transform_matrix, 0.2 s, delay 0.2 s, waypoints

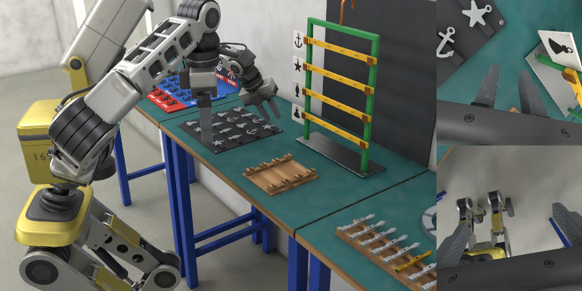R 334 -270 1120, 0 0 -100, 0 -100 0, 110. L 537 293 867, 45 3 -89, 84 -36 41, 27. Base. Camera 346 -1161 1530, 1 89 -46, 100 -4 -5
right matrix: 1.000 -0.001 0.000 0.334 -0.001 -1.000 0.002 -0.270 0.000 -0.002 -1.000 1.120; gripper: 0.110
left matrix: 0.306 0.840 0.448 0.537 0.934 -0.356 0.032 0.293 0.186 0.409 -0.894 0.867; gripper: 0.027
base: 0.000 0.000 0.000

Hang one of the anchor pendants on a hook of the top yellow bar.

right matrix: 1.000 0.000 0.000 0.334 0.000 -1.000 0.002 -0.270 0.000 -0.002 -1.000 1.120
left matrix: 0.536 0.808 0.246 0.513 0.834 -0.551 -0.007 0.318 0.130 0.209 -0.969 0.858
base: 0.000 0.000 -0.001
